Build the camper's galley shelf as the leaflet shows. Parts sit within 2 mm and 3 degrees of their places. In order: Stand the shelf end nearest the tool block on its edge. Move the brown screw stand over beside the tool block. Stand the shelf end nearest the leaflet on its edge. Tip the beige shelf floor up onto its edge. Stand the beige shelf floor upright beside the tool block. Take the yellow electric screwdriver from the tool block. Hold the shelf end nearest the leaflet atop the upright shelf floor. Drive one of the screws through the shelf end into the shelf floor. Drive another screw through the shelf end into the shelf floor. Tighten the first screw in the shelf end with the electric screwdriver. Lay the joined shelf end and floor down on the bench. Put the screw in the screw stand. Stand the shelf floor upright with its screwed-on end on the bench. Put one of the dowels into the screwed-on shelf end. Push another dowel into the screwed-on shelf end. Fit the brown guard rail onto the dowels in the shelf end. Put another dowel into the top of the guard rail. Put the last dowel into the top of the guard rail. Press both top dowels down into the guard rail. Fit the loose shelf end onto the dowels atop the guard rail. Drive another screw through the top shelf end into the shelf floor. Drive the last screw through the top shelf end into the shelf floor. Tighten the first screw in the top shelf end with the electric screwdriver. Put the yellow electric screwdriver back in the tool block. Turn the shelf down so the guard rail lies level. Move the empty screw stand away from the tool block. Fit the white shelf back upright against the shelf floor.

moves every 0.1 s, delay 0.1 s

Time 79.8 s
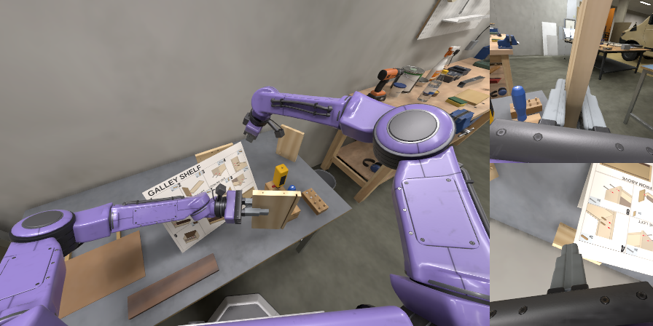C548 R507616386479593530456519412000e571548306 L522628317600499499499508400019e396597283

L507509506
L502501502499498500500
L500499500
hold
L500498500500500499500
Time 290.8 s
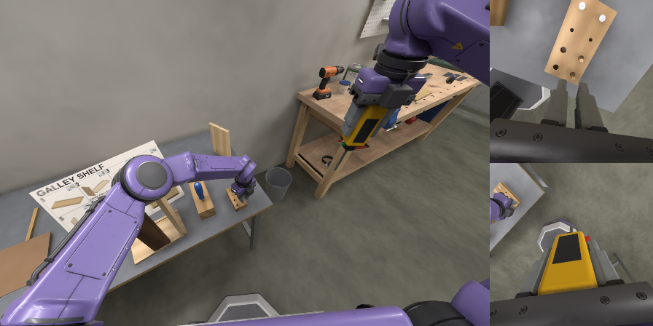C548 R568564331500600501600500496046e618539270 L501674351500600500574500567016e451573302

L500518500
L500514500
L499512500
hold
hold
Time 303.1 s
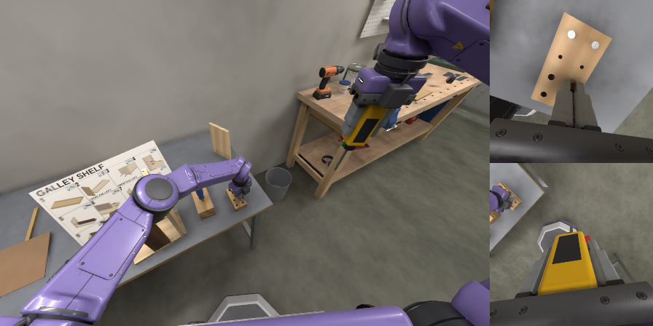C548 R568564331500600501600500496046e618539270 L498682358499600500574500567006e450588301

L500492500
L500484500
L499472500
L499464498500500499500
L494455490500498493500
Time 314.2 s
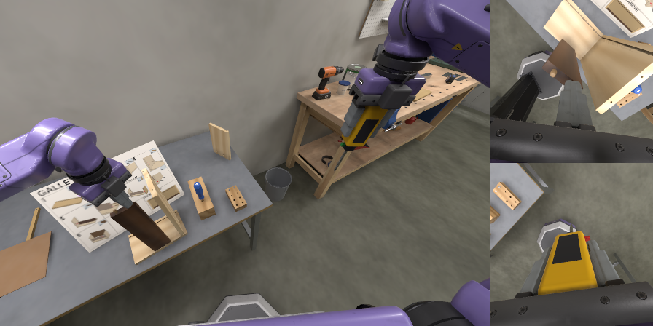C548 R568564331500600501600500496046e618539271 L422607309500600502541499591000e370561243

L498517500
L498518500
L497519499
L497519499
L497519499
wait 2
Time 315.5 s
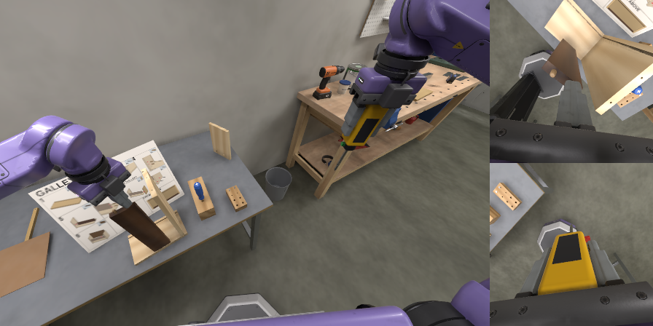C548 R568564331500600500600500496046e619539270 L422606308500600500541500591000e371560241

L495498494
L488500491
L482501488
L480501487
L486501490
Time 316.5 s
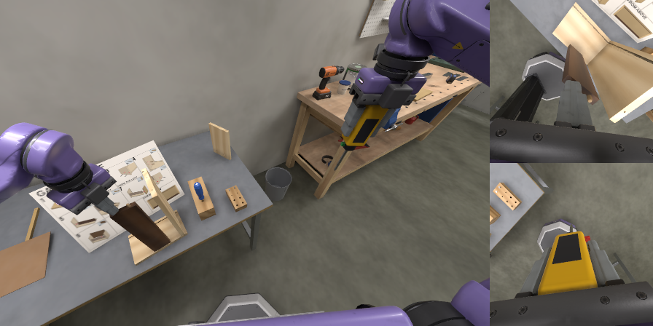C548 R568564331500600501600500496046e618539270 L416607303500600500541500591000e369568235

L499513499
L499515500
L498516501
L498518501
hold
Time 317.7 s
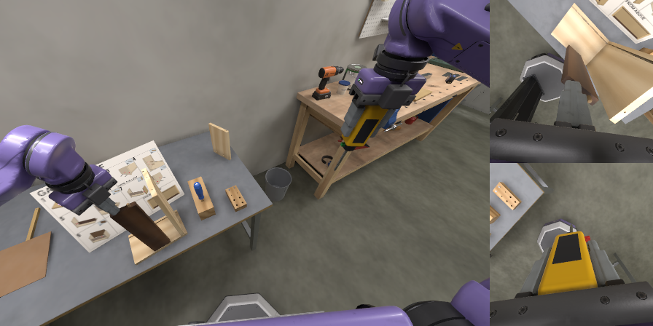C548 R568564331500600501600500496046e617539271 L415608304499600502541499591000e368569236

L498517500
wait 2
L498507500
L498496500
L497484501
L498474500
L500476498
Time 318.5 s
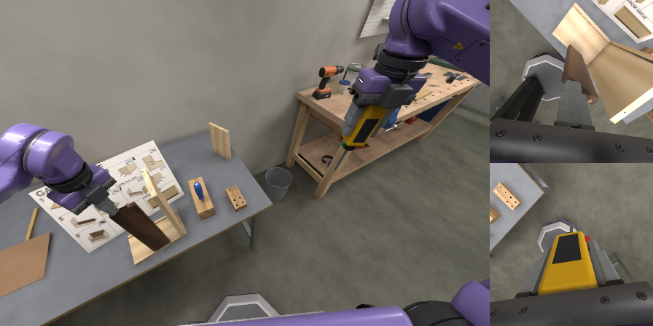C548 R568564331500600500600500496046e618539270 L416606303500600500541500591000e369568234

hold
hold
hold
hold
hold
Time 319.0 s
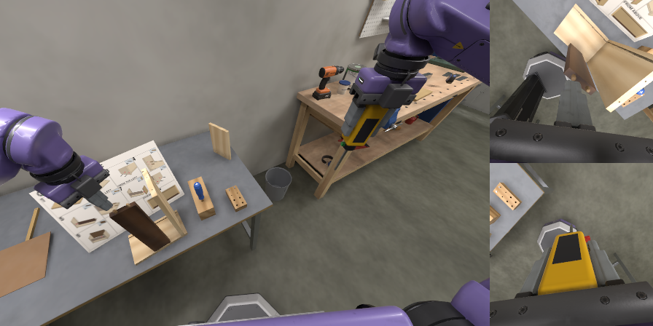C548 R568564331500600501600500496046e618539270 L415600303500600500541500591000e369565236

hold
B502500496
B509500485
L500500501 B519499469
R501501503 L501501504 B529499454
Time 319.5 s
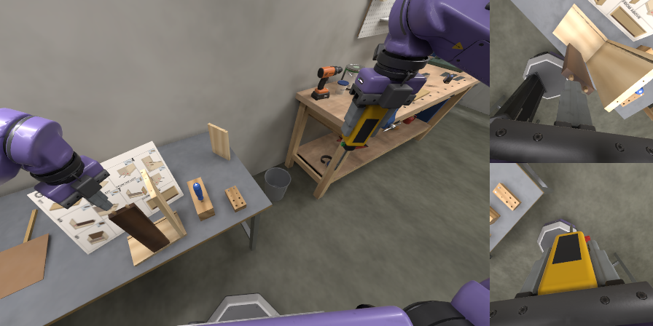C548 R568564331500600501600500496046e618539272 L416600303500600500541500591000e369565237

B536498443
B542498434
R502500501 L502500502500501500500 B545497428
B545497428
R502498498 B542497431
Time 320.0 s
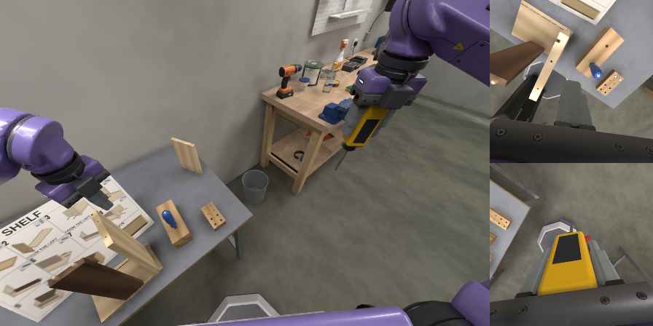C548 R568564331500600500600500496046e619539270 L416600303500600500541500591000e370565235

B538498440
R500498498 B532498450
B523499463
R498498497 B513499479
L498499495
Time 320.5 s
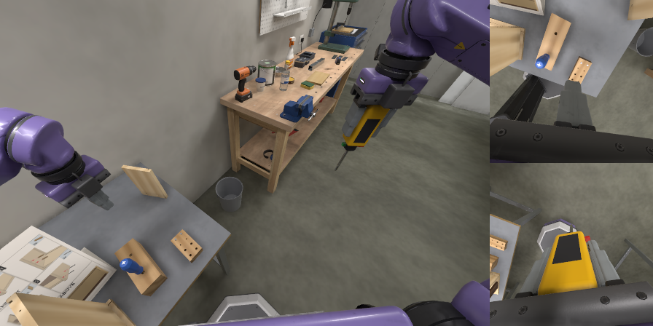C548 R568564330500600500600500495046e618539269 L416600303500600500542500591000e369565235

R497497495
hold
L499500499500499500500
hold
hold
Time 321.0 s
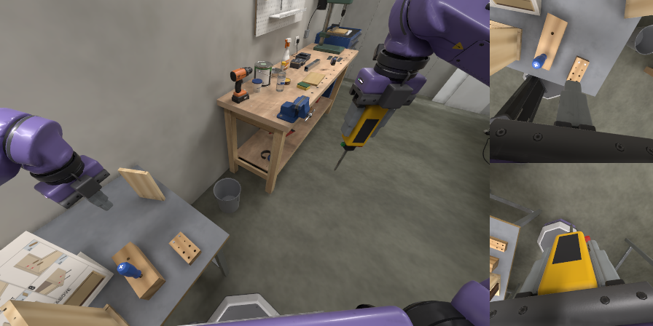C548 R568564331500600501600500496046e619539271 L416600303500600500541499591000e370565236

hold
hold
hold
L500500499
hold
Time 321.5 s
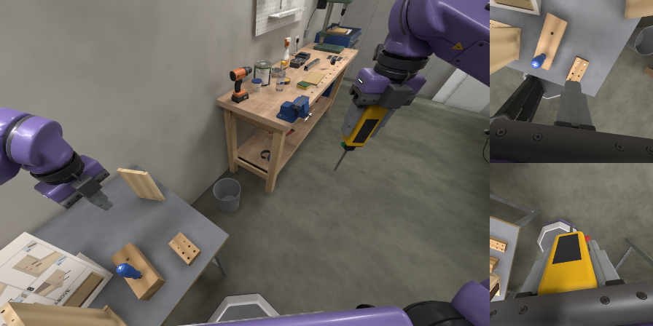C548 R568564331500600501600500496046e618539271 L416600303500600500541500591000e369565236

hold
L491509516501498503510
L482519533502496505517
L475526546502494507500
L474529551502494508508
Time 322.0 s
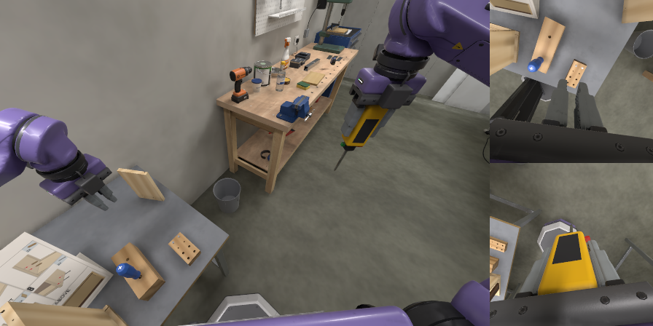C548 R568564331500600501600500496046e618539271 L413603308498600501539500592017e370563238

L474528551503494508500
L474528550503494508509
L474528549504494508500
L473528550504494509505
L473528551504494509500
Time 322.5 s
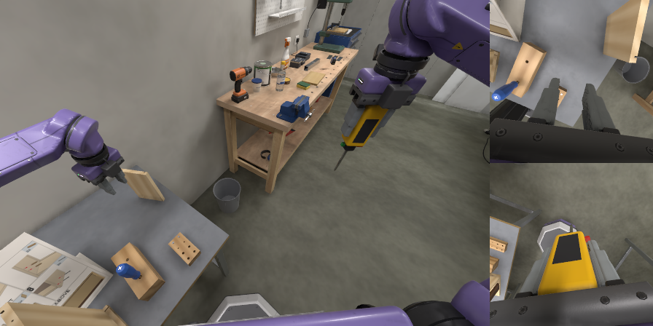C548 R568564331500600501600500496046e618539270 L402615329486599502530502595034e374556251

L473528551503494509500
L474527551503494508500
L474527550503494508500
L474527550504494508500
L476526547504495508500
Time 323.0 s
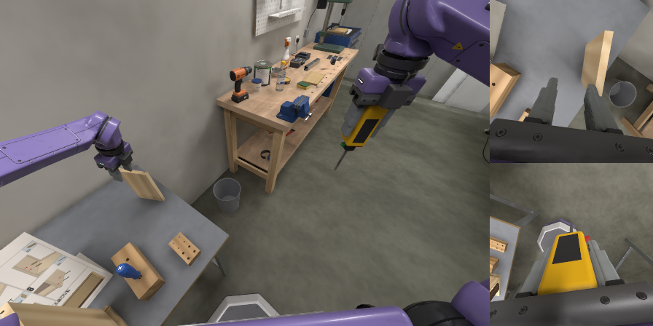C548 R568564331500600501600500496046e618539270 L391627351474596504521502598039e383556269

L483518533503496506500
L491509517
hold
hold
L500499499
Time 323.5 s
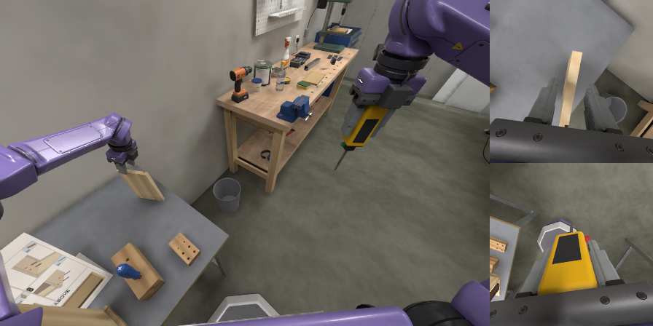C548 R568564331500600500600500496046e618539270 L384634363466594505516501599039e391560280

L499502500
L495512502
L491523502
L487531502501501500500
L486534501
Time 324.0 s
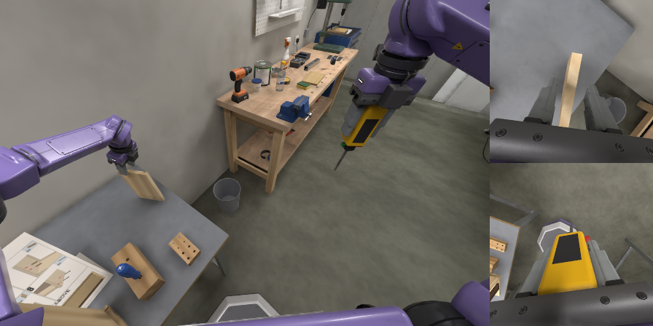C548 R568564331500600501600500496046e618539270 L383637364466594505516500599039e391562281

L486533501
L488530501
L491523502
L494516501
L497509501
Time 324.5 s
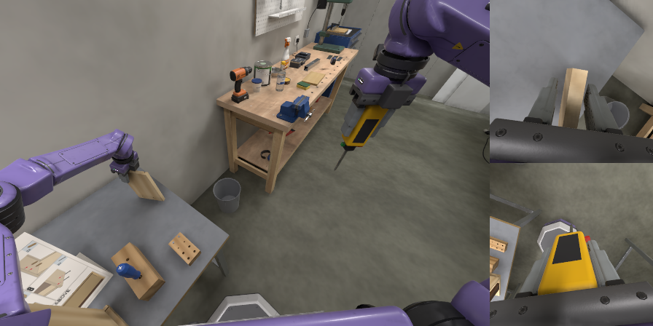C548 R568564331500600501600500496046e618539270 L377651364466594506517500599039e391569283

hold
hold
L500500499
L500500499500500500461
hold
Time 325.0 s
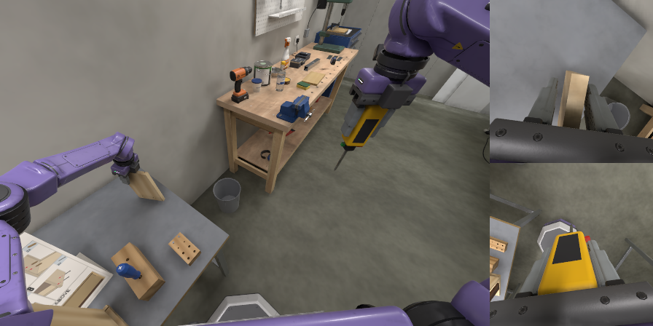C548 R568564331500600501600500496046e618539270 L377653365466594506517499599039e392571283

hold
hold
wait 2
L500490500
L500480500
L500471500
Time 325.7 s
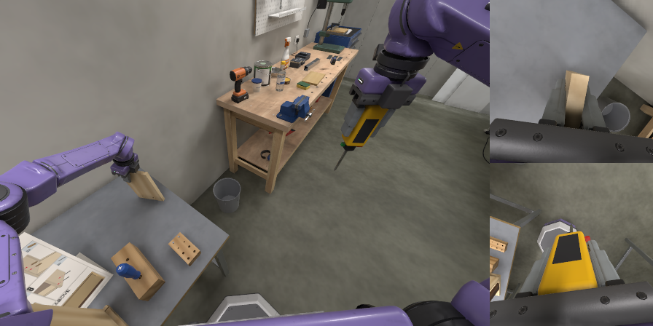C548 R568564331500600501600500496046e618539270 L377652365466594506517500599019e392570283

L501467499
L501457499
L500447500
L500439500
L500437499
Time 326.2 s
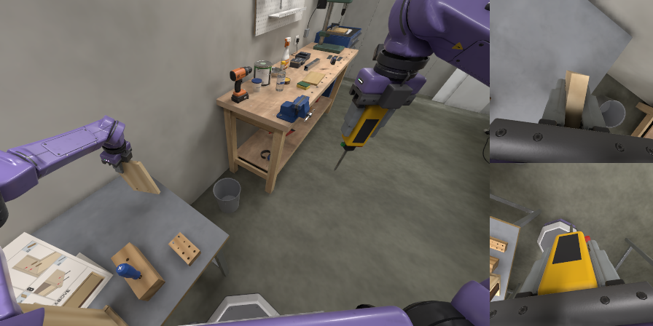C548 R568564331500600501600500496046e618539270 L377635365466594506517499599019e390563280

L500437499
L500440499
L500457500
hold
hold
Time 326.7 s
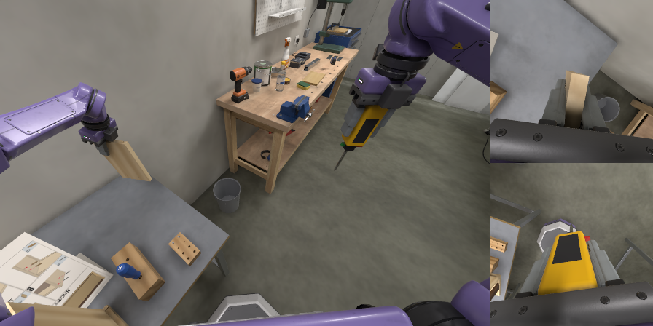C548 R568564331500600501600500496046e618539270 L377611365466594506517499599019e391552278

L500498500
hold
B499500501
B495500510
B486500526
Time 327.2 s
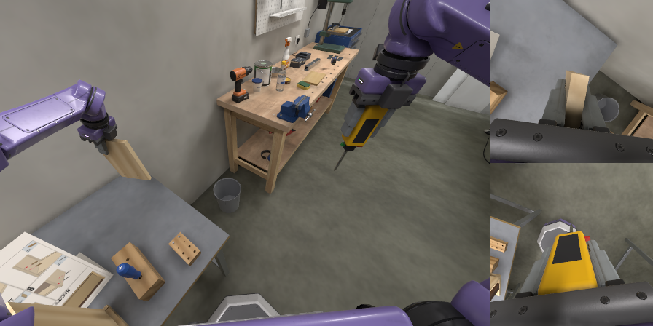C548 R568564331500600500600500496046e618539270 L377611365466594506517500599019e392552278

R498498498 L498499497 B476499542
L495499494 B470499550
R495495493 B467499551
B469499550
L503497499 B473500543
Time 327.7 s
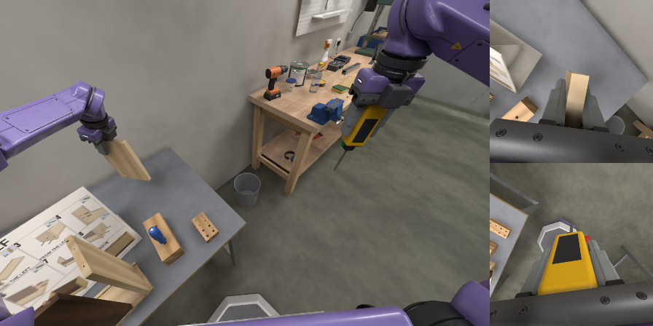C548 R568564331501600501600499496046e620539270 L377611365467594506517499599019e394552282

L504498502 B482500529
R503501503 B491501512
R503501503 L503500504
hold
hold
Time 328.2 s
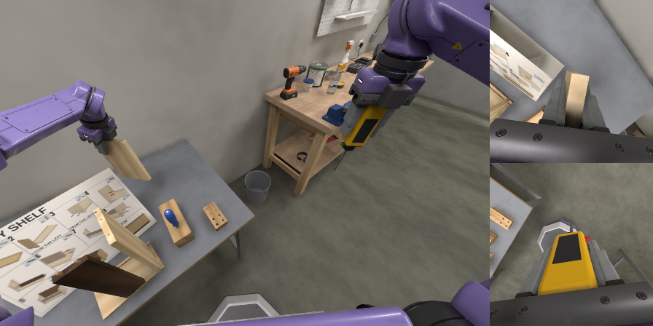C548 R568564331500600501600500495046e618539270 L377611365466594506517499599019e391552277

hold
hold
hold
hold
hold
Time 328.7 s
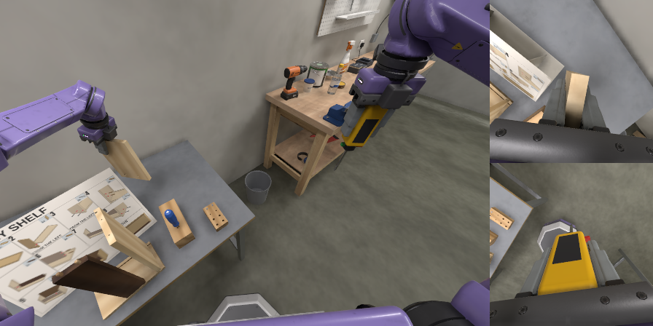C548 R568564331500600501600500496046e619539271 L377611365466594506517499599019e392552278

R501499500
hold
hold
L504489500501496493500 B500500500
L508480503502492487500
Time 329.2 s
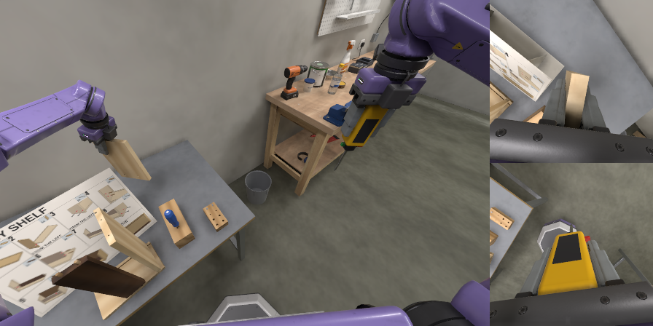C548 R568564331500600501600500496046e618539270 L377611365466594506517499599019e392552277

L512472505502489482500
L513470505502489480500
L513469503502489480500
L513468500501490480500
L513469495499491479500
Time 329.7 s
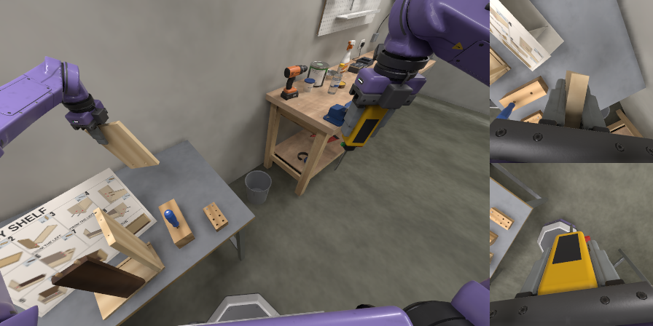C548 R568564331500600501600500496046e618539270 L381599366492600506500494600019e394551280

L512471490498492479500
L511475484497492479500
L509480480496492479500
L506486476494492479500
L504491475492492480500
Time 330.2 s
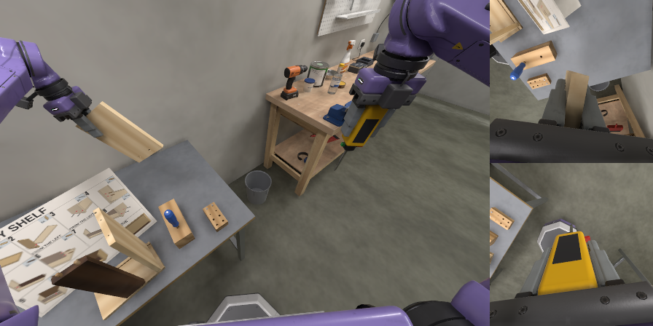C548 R568564331500600500600500496046e618539270 L386588361522597502487500599019e395550280

L502495475491491481500
L502497476491490481500
L502499476490490481500
L502501476490490481500
L501502477490490481500
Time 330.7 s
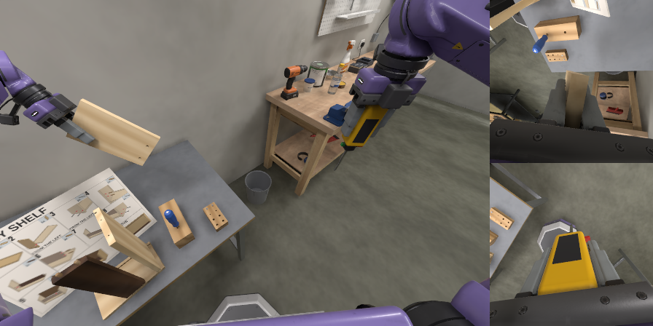C548 R568564331500600500600500496046e618539270 L387587351549587495476519595019e390552276

L501503478491490482500
L500503479492489482500
L500504478492489482500
L500506478492488481500
L500506477492489481500
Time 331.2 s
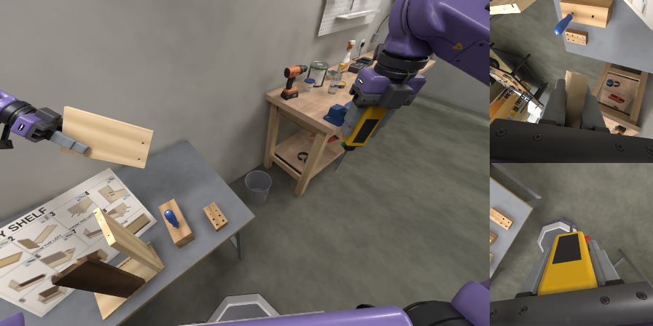C548 R568564331500600500600500496046e618539270 L388589342571570495469538587019e383558269

L500507477492488481500
L500506476493488482500
L500507475493488482500
L500506473493489482500
L500506470492489481500
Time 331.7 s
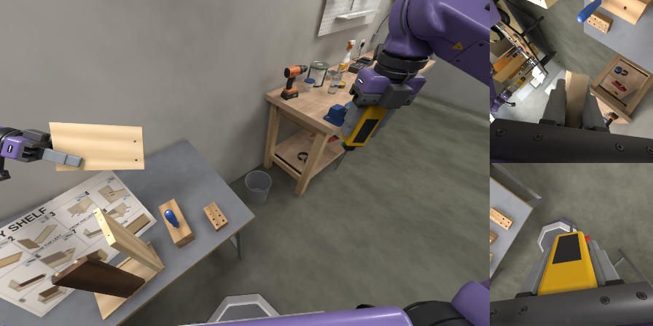C548 R568564331500600500600500496046e618539270 L388592332588548503467557576019e374566255

L500506467492489481500
L501505462492489481500
L501504458491490481500
L503502452490492481500
L504501448489493482500
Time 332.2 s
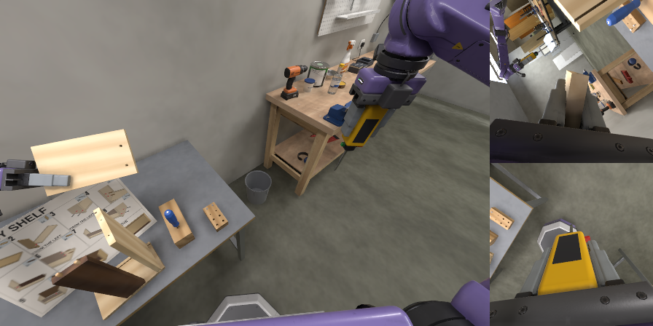C548 R568564331500600500600500496046e618539270 L388595317596523514474574562019e369575235

L506500444487494483500
L507499441485494484500
L508500440483494486500
L508502442482494488500e523515440
L509504446482494490500
